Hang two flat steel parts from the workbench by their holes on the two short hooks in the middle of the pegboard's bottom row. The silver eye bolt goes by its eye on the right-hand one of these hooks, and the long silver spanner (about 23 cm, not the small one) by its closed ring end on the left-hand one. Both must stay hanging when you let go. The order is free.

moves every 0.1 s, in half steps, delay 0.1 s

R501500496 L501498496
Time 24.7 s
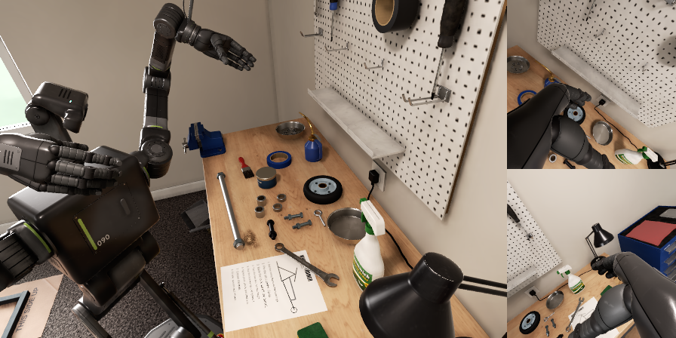C534 R422564366555556563576499435096t515488623i521606624m504606625r487607622l472604602e355589295 L480564483557553437442471424096t515512623i521394624m504394625r487393622l472396602e400587534

Lm500502500
Li498500500m500519499r500511501l500502501
Li496500500m500544485r500542494l502524507
Li495500500m501555462r502564467l506554496
Lm502542456r503551448l507561468
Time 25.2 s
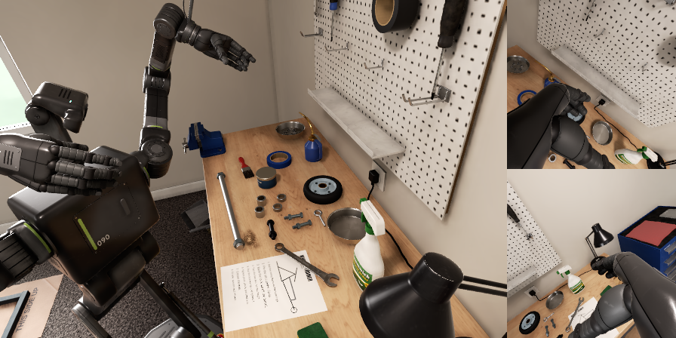C534 R422564366555556563576499435096t515488623i521606624m504606625r487607622l472604602e355589295 L481564482557553437442471424086t515512623i518395624m504427618r487422620l473410608e400587534

Li498500500m502518469r502524456l505539455
Lm501504487r501504479l501511465
Lm501501494l500499483
Li500501500m500500495r500499495
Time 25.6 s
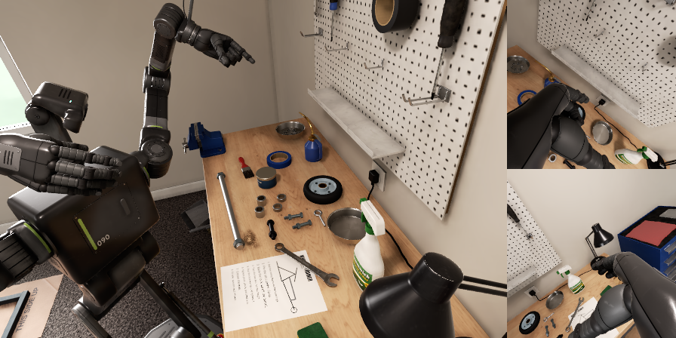C534 R422564366555556563576499435096t515488623i521606624m504606625r487607622l472604602e355589295 L481564482557553437442471424072t515512623i516395624m506456579r490461571l478461564e400587534

L507512495504502501500t500494501i500506501l501500497e515510506
L519532491508508503500t500489501i500511501e538526515
L534556485515514504500t500488501i500515498r500500499e551536518
L546578482521518507500t500489499i499514492e550538516
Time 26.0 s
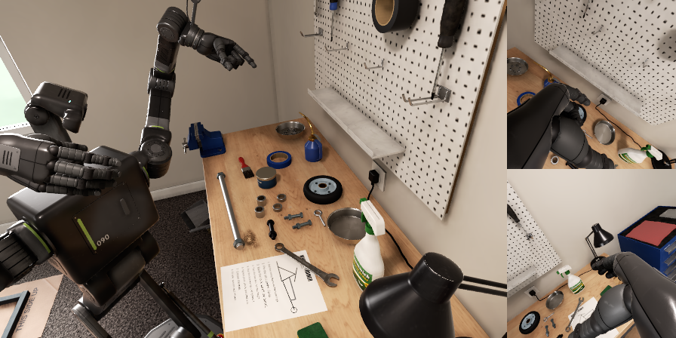C534 R422564366555556563576499435096t515488623i521606624m504606625r487607622l472604602e355589295 L482568482555555437440473425063t515506624i516401625m506456574r490460566l479461560e404590535

L552590479525520509500t500489494i500513485
L553592477527520507500t500487485i501511485
L553596475527522507500t500489484i501510491
L551594475525522509500t500492488i501510497
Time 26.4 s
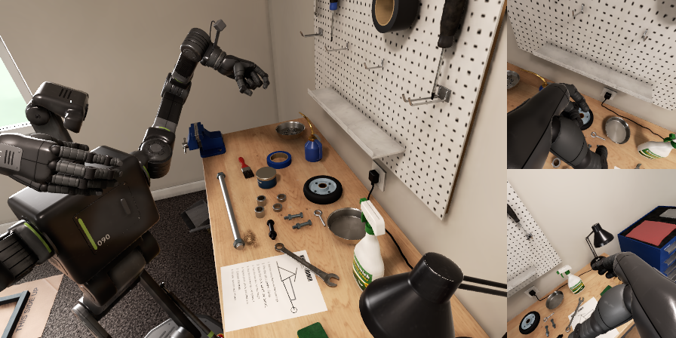C534 R423565366555556563576499435096t515488623i521606624m504606625r487607622l472604602e355589295 L493589478541570441429484431034t516488615i516422609m506456574r490460566l479461560e415598538

L553594475527520509500t501490495i501510500
L553596475527520509500t502490498i501505500
L553596473527522507500t502489500i501505500
L553594473525520507500t501492500i501504500
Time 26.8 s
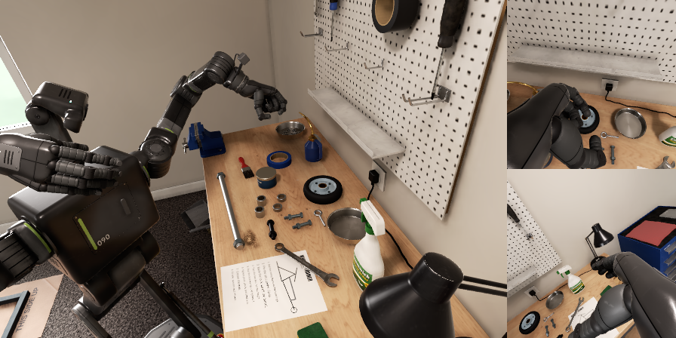C534 R422564366555556563576499435096t515488623i521606624m504606625r487607622l472604602e355589295 L504611473528582451420492441017t517476607i517432608m506456574r490460566l479461560e424602537

L553596475527520509500t500498500i500501499
L553596475527520507500t500501498i501506497m500500499r500500499l500500499
L553596475525522507500t500503500i500501500m500501500r500500499
L553596473525522507500t500498500i500500501m500500501r501500500
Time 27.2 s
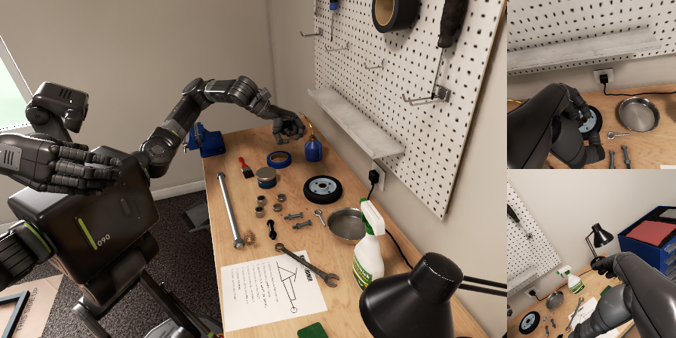C534 R422564366555556563576499435096t515488623i521606624m504606625r487607622l472604602e355589295 L515632468516592464411498454011t517472606i518437606m506456574r490460566l479461559e435605535

L553596473527520507500t500493498i500505498m500500499r500500499l500500499
L551596473527520507500t500498500i499500500m500499500r500500501l500500501
L547592476523518507500t500498499i500503499r499500500l500500501
L542592478521516505500t500501501i499497501m500500501r500500501
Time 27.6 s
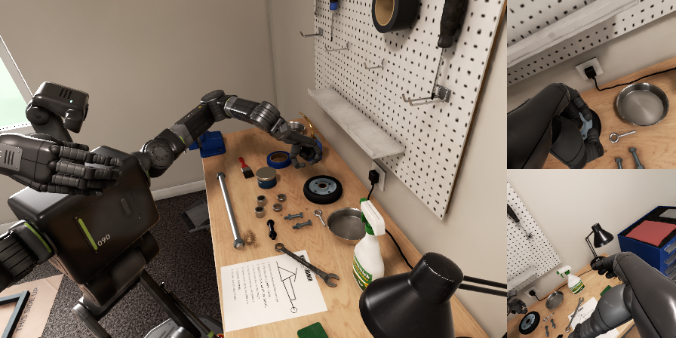C534 R423565366555556562576499435096t515488623i521606624m504606625r487607622l472604602e355589295 L525653464506598481405500468006t517469605i518438607m506456574r490460566l479461559e450615529

L534592481519514504500i500498501
L528588484515512504500t500501501
R498498498 L521584489510508503500
L513582492508506501500
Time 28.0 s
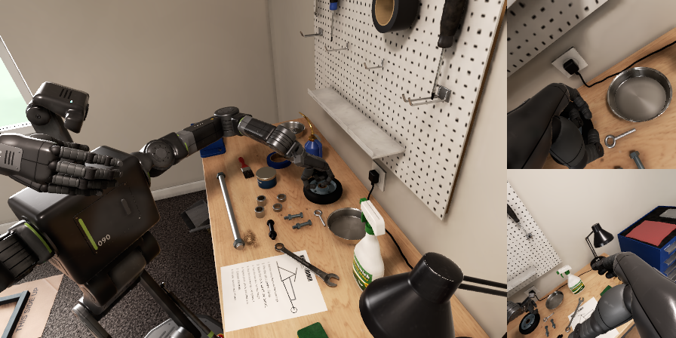C534 R423565366555556563576499435096t515488623i521606624m504606625r487607622l472604602e355589295 L532673461501600492402499478008t517469606i518436608m506456574r490460566l479461560e459630523

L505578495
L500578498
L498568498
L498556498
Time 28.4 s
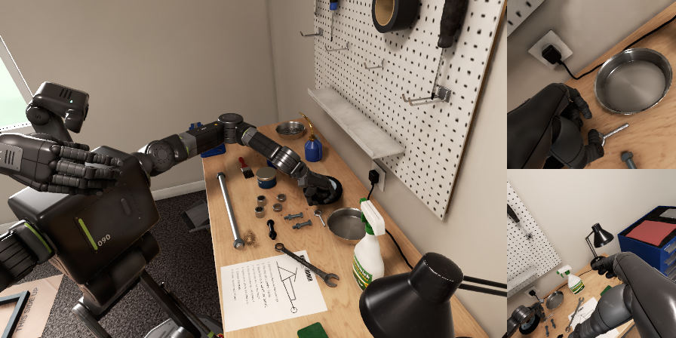C534 R423564366554556563576499435096t515488623i521606624m504606625r487607622l472604602e355588295 L533690461500600495402499480008t517470606i518436608m506456574r490460566l479461560e460636521

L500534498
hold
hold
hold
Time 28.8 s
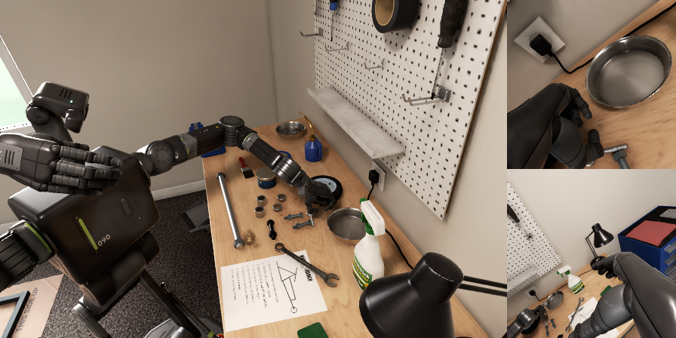C534 R423564366554556563576499435096t515488623i521606624m504606625r487607622l472604602e355588295 L533697460501600495402500480008t517470606i518436608m506456574r490460566l479461560e460638520

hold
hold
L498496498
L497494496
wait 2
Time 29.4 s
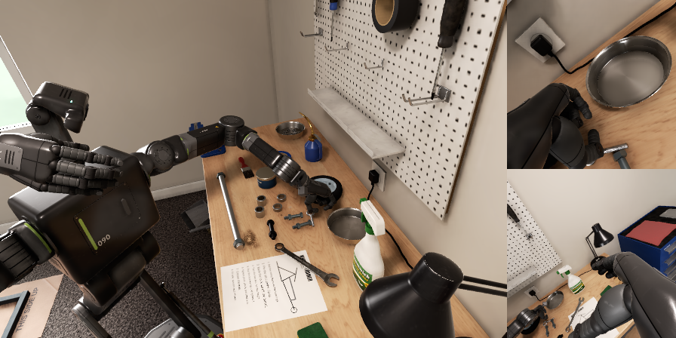C534 R423564366554556563576499435096t515488623i521606624m504606625r487607622l472604602e355588295 L533696460501600495402500480008t517470606i518436608m506456574r490460566l479461560e460638520

L498500498
L484504500500504500500
L468510502500510500500
L460514503500512500500
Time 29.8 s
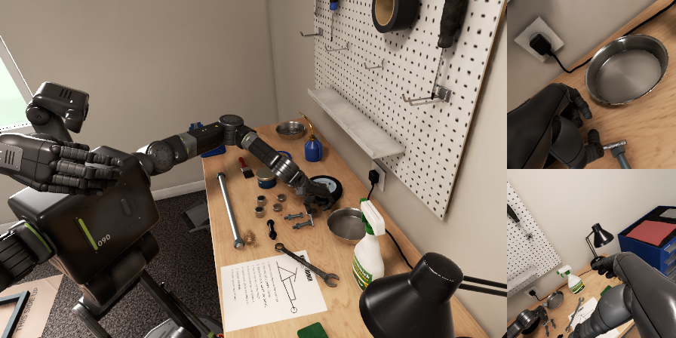C534 R423564366554556563576499435096t515488623i521606624m504606625r487607622l472604602e355588295 L531697460501600495402500481008t517470606i518436608m506456574r490460566l479461560e460637521

L464518503500510500500
L478522501
L492524499
L498522498
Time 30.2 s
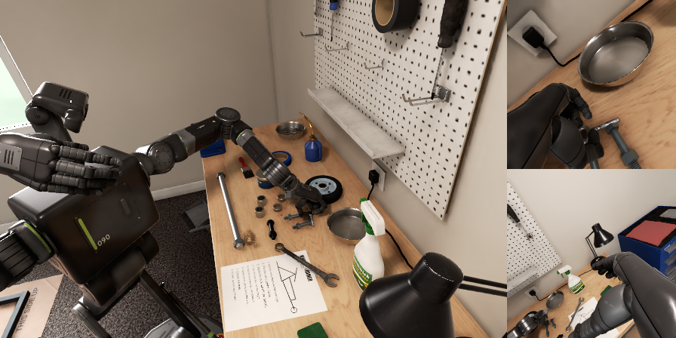C534 R423564366555556563576499435096t515488623i521606624m504606625r487607622l472604602e355588295 L525701461501600495401500487008t517470606i518436608m506456574r490460566l479461560e457632524

L500522498
L500520498
L500518498
L500510498
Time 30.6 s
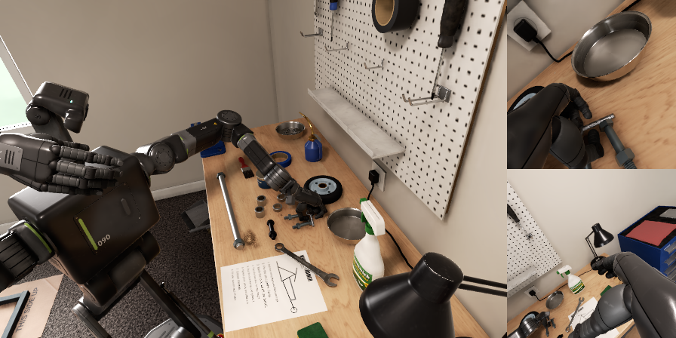C534 R423564366554556563576499435096t515488623i521606624m504606625r487607622l472604602e355588295 L525706461500600495401500487008t517470606i518436608m506456574r490460566l479461560e457634523

L498506498
hold
Li499500501
Lt500498501i500502501
L498504498t500495501i500504501
L498502500
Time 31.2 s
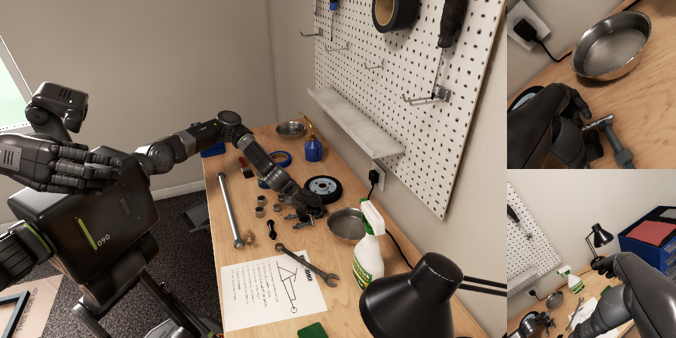C534 R422564366555556563576499435096t515488623i521606624m504606625r487607622l472604602e355588295 L525706461501600494401500487007t517469606i518437607m506456574r490460566l479461560e457635523

Li500505500
Lt500498500i501505500
Li501505500
Lt500499500i501505500
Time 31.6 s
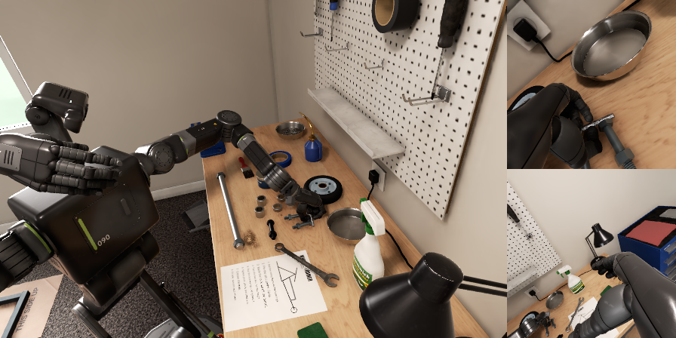C534 R423564366555556563576499435096t515488623i521606624m504606625r487607622l472604602e355588295 L525706461501600494401500487000t518464606i519443608m506456574r490460566l479461560e457635523

Lt500498500i499500500
Lt501496497i501505497m500500499r500500499l500500499
L498502498t501490493i502510493m500500497r500500497l501500497
L500490498t502485490i503515490
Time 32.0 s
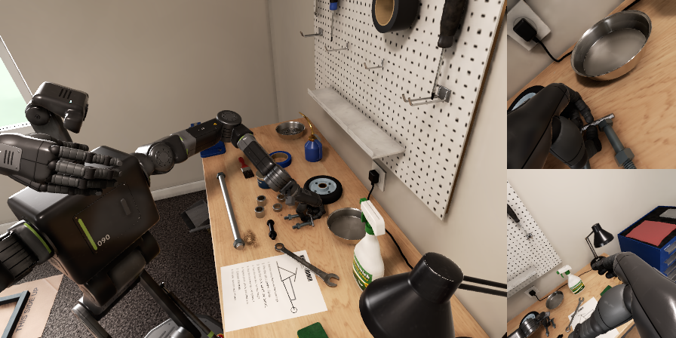C534 R423564366555556563576499435096t515488623i521606624m504606625r487607622l472604602e355588295 L525706461501600495401500487000t518463606i519445607m506456574r490460566l478461559e457635523

L500472498t502486492m500500497r500500497
L500448498t502486492i503516490m500500497r500500497l501500497
L498430498m500500497r500500497
L500414498502502498500m500500497r500500497
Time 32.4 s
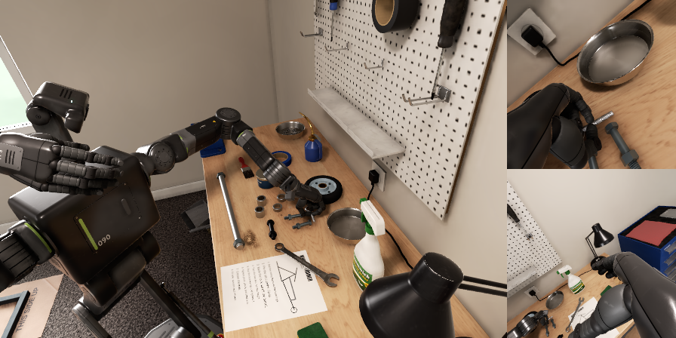C534 R423564366554556563576499435096t515488623i521606624m504606625r487607622l472604602e355588295 L525700461501600495401500487000t518462605i519445607m506456570r490460562l479461556e457632524

L502408498502504498500m500500497r500500497l500500498
L504404499506510497500
L508402501509516495500m500500497r500499497l500499498
L510404503513522492500
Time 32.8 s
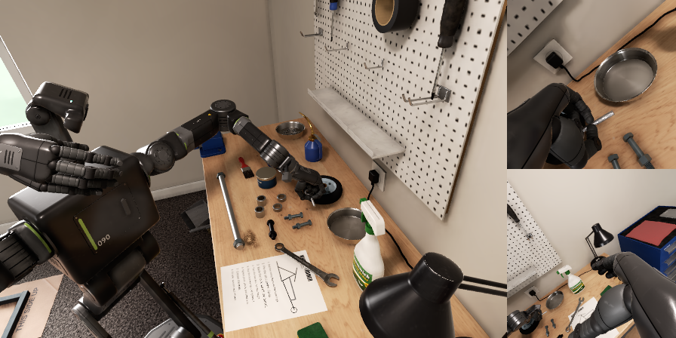C534 R423564366555556563576499435096t515488623i521606624m504606625r487607622l472604602e355588295 L526680462503600497400503492000t518462605i519446608m506456566r491460559l479461553e455624526

L513404504517528490500
L515410504519532487500m500499498r499499499l500499499
L515418504519530487500
L515420504519530487500
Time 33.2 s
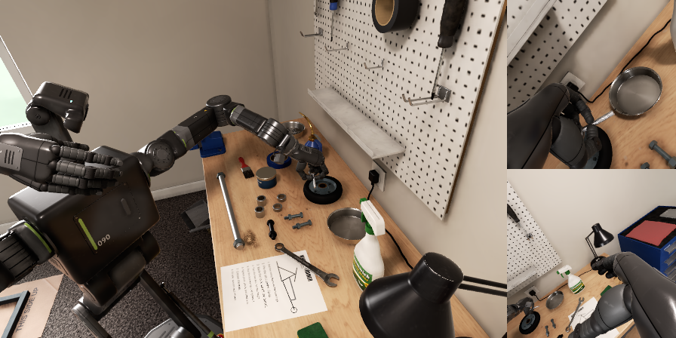C534 R423564366554556563576499435096t515488623i521606624m504606625r487607622l472604602e355588295 L530661463512599508402511514000t518462605i519446608m506456564r490459557l479459552e454620527

L515422504517532488500r500498499l500499499
L515420506517532488500
L515420506518532486500
L515422504518532486500
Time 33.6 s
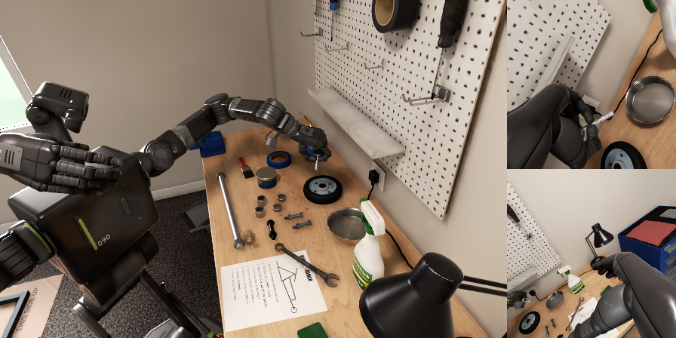C534 R423564366554556563576499435096t515488623i521606624m504606625r487607622l472604602e355588295 L533644465524596516409516538000t518462605i519446608m506455563r490457556l478458551e453618527

L515422504519532487500
L515420506519532487500
L515424506519530487500
L515422504519532487500
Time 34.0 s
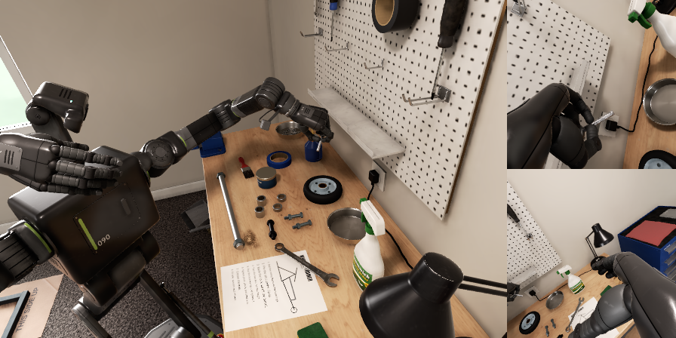C534 R423564366555556563576499435096t515488623i521606624m504606625r487607622l472604602e355588295 L537627467537590521422518560000t518462605i519446608m506455563r490457556l478458551e456624525

L515420504521532487500
L513420506521532487500
L513422506519530487500
L513422506518530486500
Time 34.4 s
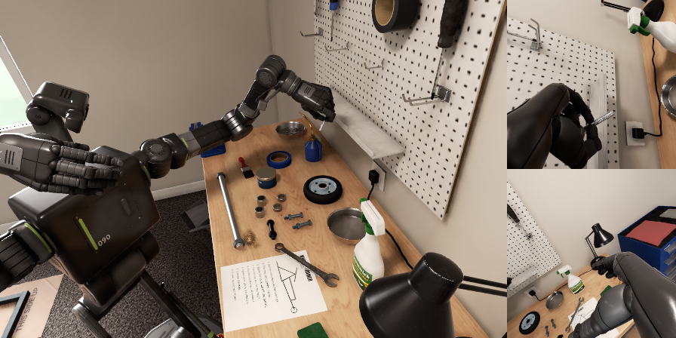C534 R423564366555556563576499435096t515488623i521606624m504606625r487607622l472604602e355589295 L541611469551583522440515579000t518462605i519446608m506455563r490457556l478458551e467630515

L515422508518532486500t501486492i504516488
L515422508521532487500
L515420508521532487500
L517422508518530486500
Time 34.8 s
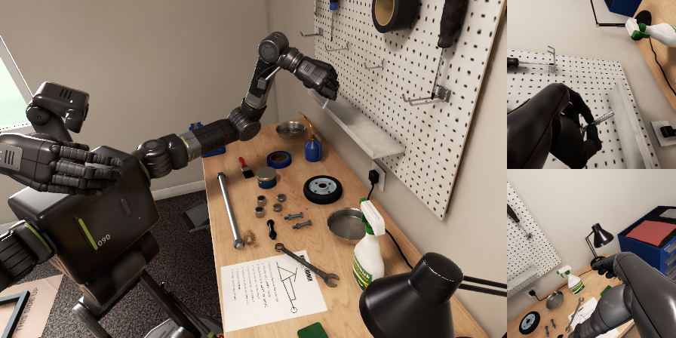C534 R423564366555556563576499435096t515488623i521606624m504606625r487607622l472604602e355589295 L545594471563575520461508592000t518462605i519446608m506455563r490457556l478458551e474625505

L524426511516528486500
L538440511513522490500
L550456512509514493500
L548476510505506495500
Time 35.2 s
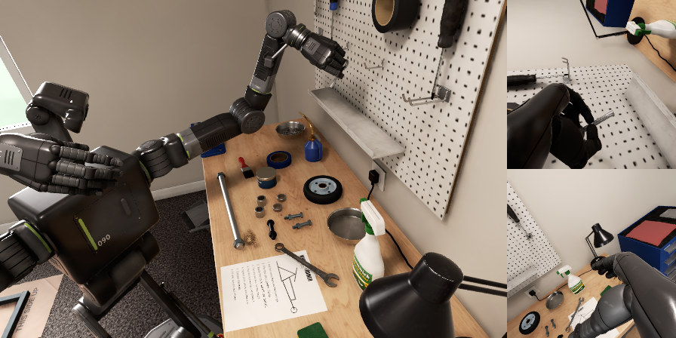C534 R423564366555556563576499435096t515488623i521606624m504606625r487607622l472604602e355589295 L552580473572568514480501598000t518462605i519446608m506455563r490457556l478458551e479613496

L537488507
L521494503
hold
hold
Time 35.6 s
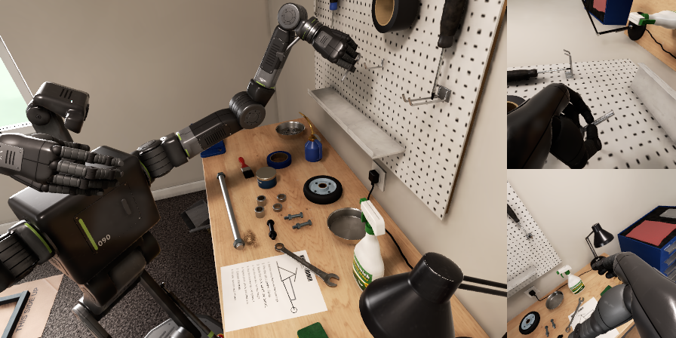C534 R423565366554556563576499435096t515488623i521606624m504606625r487607622l472604602e355588295 L559578474573567514481500598000t518462605i519446608m506455563r490457556l478458551e480606490

hold
L498498498
hold
hold
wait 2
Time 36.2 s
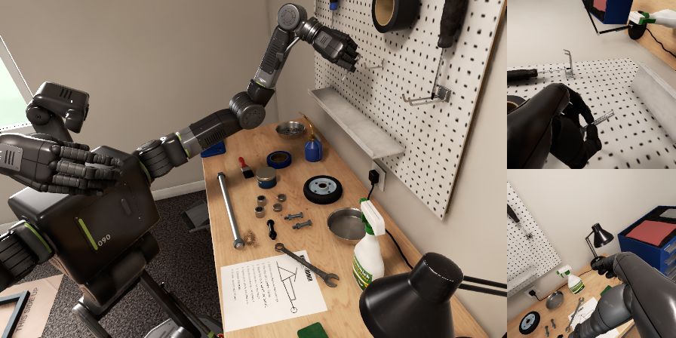C534 R423564366554556563576499435096t515488623i521606624m504606625r487607622l472604602e355589295 L559578474573566514481500598000t518462605i519446608m506455563r490457556l478458551e480606490

L506500501
L517504504498500502500
L521510503
L521516503
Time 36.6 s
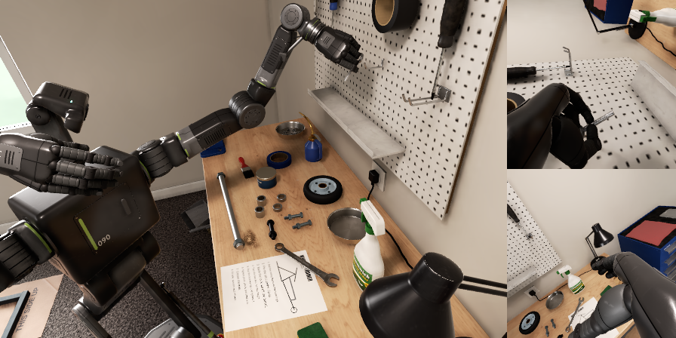C534 R423564366555556563576499435096t515488623i521606624m504606625r487607622l472604602e355589295 L562579475573567514481501598000t518462605i519446608m506455563r490457556l478458551e480605490

L516520502501500496500t500486493i504517487
L510520501503500492500
L508520501503500490500
L506518501502500488500
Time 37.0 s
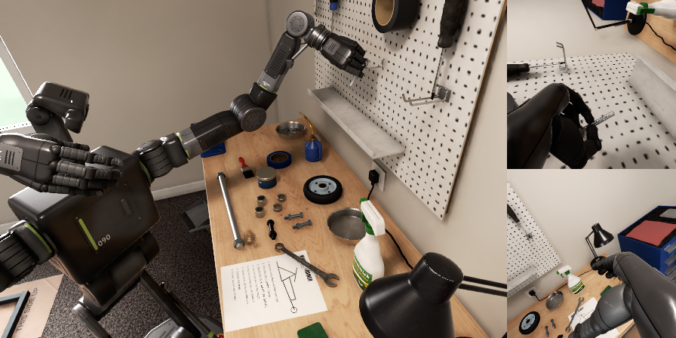C534 R423564366554556563576499435096t515488623i521606624m504606625r487607622l472604602e355589295 L566584476575564514481500598000t518462606i519446608m506455563r490457556l478458551e480609491

L508516501502500484500
L512514502503500479500
L517512504505500475500
L518508502506502469500
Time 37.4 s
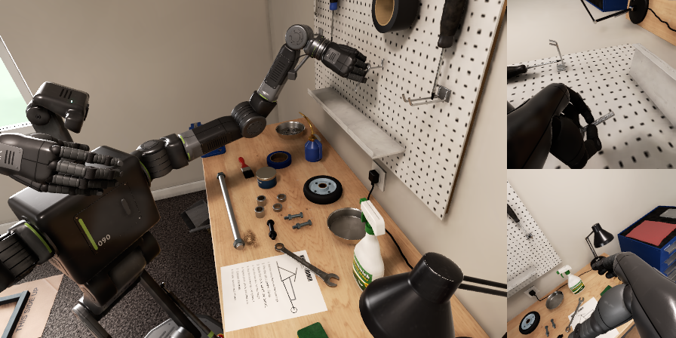C534 R423564366554556563576499435096t515488623i521606624m504606625r487607622l472604602e355589295 L569587476583554516481501598000t518462606i519446608m506455563r490457556l478458551e480617495

L518506502508502465500
L514506502508500467500
L510504503507500473500
L506502501503500479500
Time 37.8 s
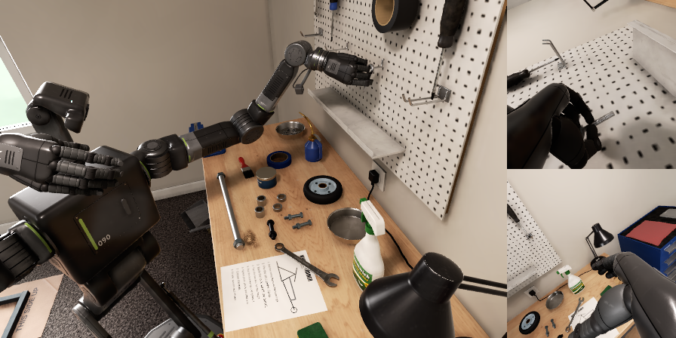C534 R423564366554556563576499435096t515488623i521606624m504606625r487607622l472604602e355589295 L573589477593532518481500598000t518462606i519446608m506455563r490457556l478458551e477626502

L502500500502500488500
hold
hold
Lt500490495i503513490
Lt500496499i501505497
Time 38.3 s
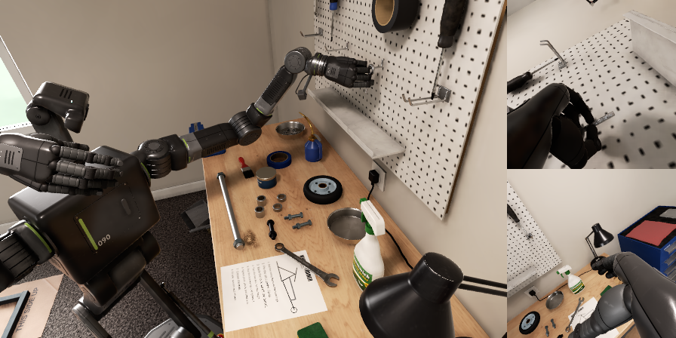C534 R423564366554556563576499435096t515488623i521606624m504606625r487607622l472604602e355589295 L574589477595525518481500598000t518463606i519446608m506455563r490457556l478458551e475630505

Lt500501500i500499500
Lt500501500
Lt500502500i500498500
Lt500503500i500497500
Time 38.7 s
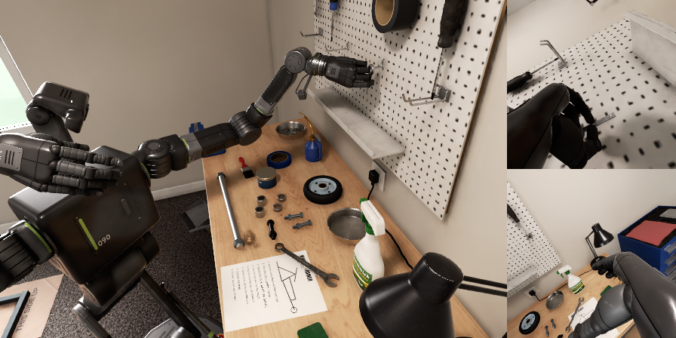C534 R423564366554556563576499435096t515488623i521606624m504606625r487607622l472604602e355589295 L574589477595525518481500598000t518464606i519445608m506455563r490457556l478458551e475630505

Lt500506500i499493500m500501503r500501502l500501502
Li499493500m500501507r500501504l500501503
Lm500502507r500503505l501502506
Lm500500506r500501506l500501504
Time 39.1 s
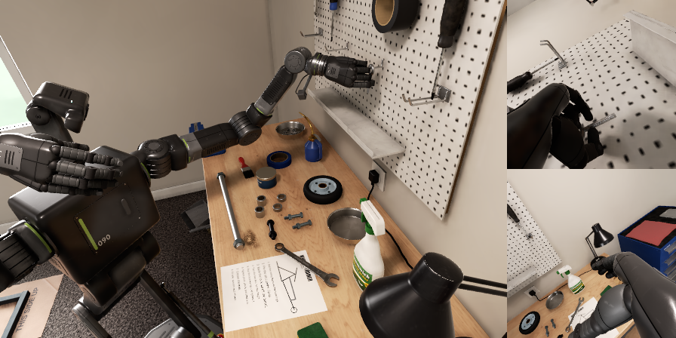C534 R423564366554556563576499435096t515488623i521606624m504606625r487607622l472604602e355589295 L574589477595525518481500598006t518469606i518439608m506456566r490458558l478459552e475630505

Lm500500505
Lr500500504l500500502
hold
Ll500500502
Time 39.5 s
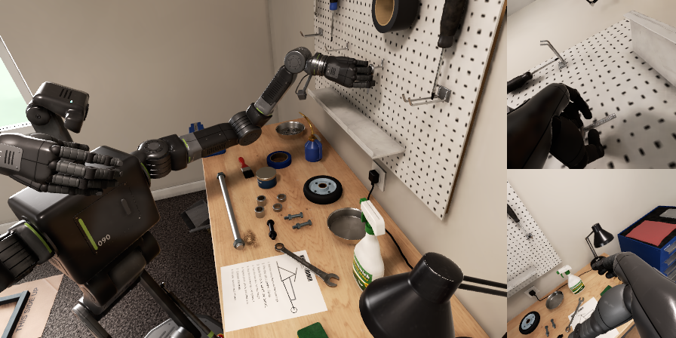C534 R423564366554556563576499435096t515488623i521606624m504606625r487607622l472604602e355589295 L574589477595525518481500598008t518470606i518436608m506457574r490460564l478460557e475630505

Lr500500501l500500502
L496498497t500503501i500497500l500501503
L479500493t499505501i499495500
L456500490l501501501
L430500487e455500558
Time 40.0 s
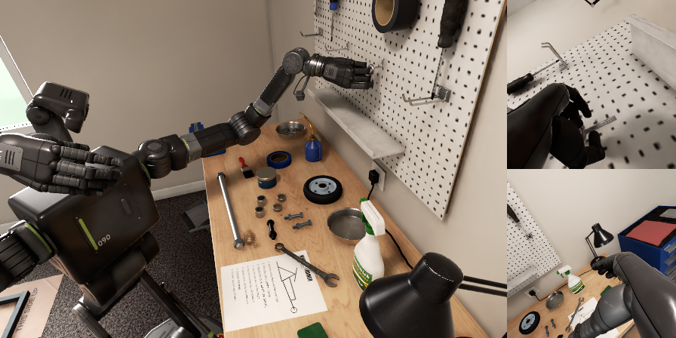C534 R423565366554556563576499435096t515488623i521606624m504606625r487607622l472604602e355589295 L571589477595525518481500598013t517473607i517433608m506457574r490460566l478461560e474630506

L415502483498500502500e441488570
L412508475495498509500
L421512470490496515500
L441520467485492524500
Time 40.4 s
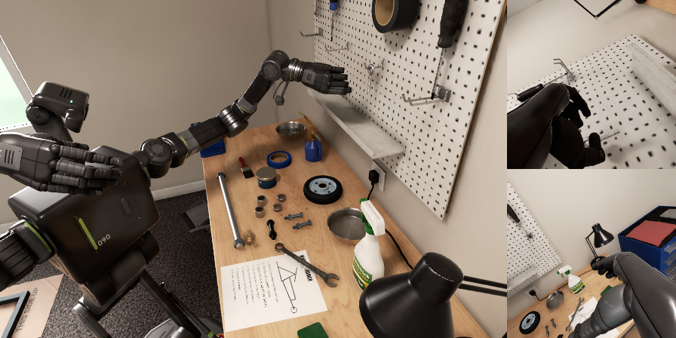C534 R423564366554556563576499435096t515488623i521606624m504606625r487607622l472604602e355589295 L554591473594529519480502598015t517474607i517432608m506457574r490460566l479461560e463628519

L461524467480490529500
L476526469478488531500
L482528472480488531500
L486524474480488531500
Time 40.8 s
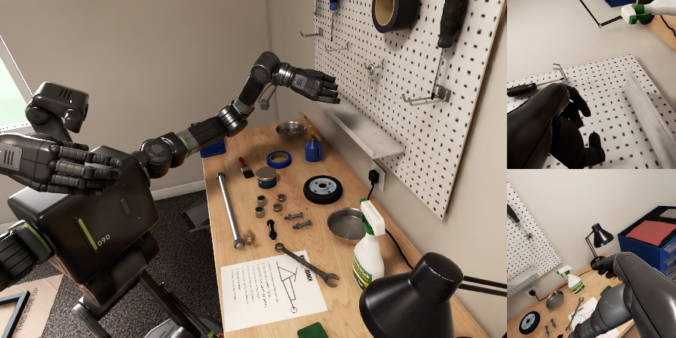C534 R423564366554556563576499435096t515488623i521606624m504606625r487607622l472604602e355589295 L546597467584550520471511595015t517474607i517431608m506457574r490460566l479461560e462628520

L487524476480488531500
L488524473478488531500
L488524473480488531500
L489526475480488531500
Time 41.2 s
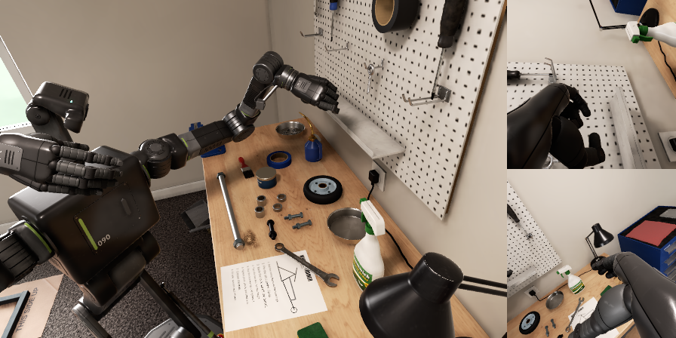C534 R423564366555556563576499435096t515488623i521606624m504606625r487607622l472604602e355588295 L543603462569571517460517590015t517474607i517431608m506457574r490460566l479461560e468630513

L488526473480486531500
L488526471480484531500
L488526469482482529500
L488526467484480528500
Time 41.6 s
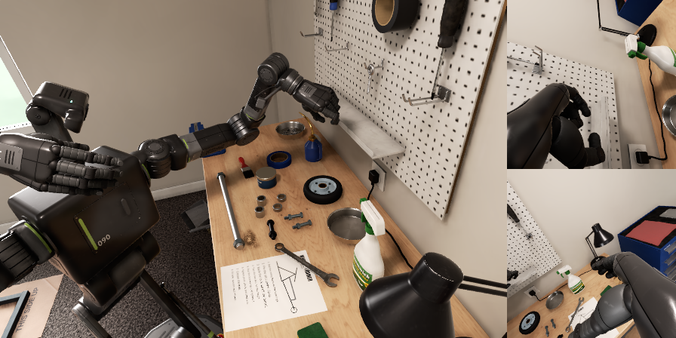C534 R423564366555556563576499435096t515488623i521606624m504606625r487607622l472604602e355588295 L540610456549586512446519582015t517474607i517431608m506457574r490460566l479461560e472631508

L487524465486478528500
L485526464487476526500
L485526460489474526500
L484524458491472523500
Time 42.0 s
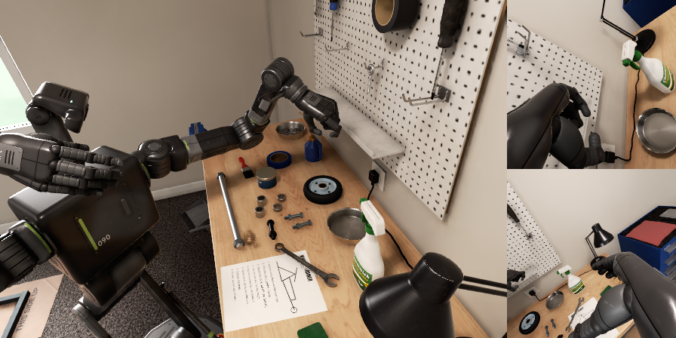C534 R423564366554556563576499435096t515488623i521606624m504606625r487607622l472604602e355588295 L536617449528595509430514570015t517474607i517431608m506457574r490460566l479461560e476633502

L484522456495470523500e518494467
L482520454499468520500e515484474
L482518454500466518500e513472478
L482518454502466516500e513470476
